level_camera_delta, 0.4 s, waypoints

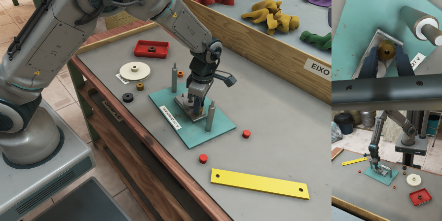R 112 585 611, 1 100 0, -44 1 -90, 27. Base. Camera 661, 0 70 71, 100 0 0

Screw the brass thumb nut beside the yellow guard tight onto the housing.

R500500500500590500473
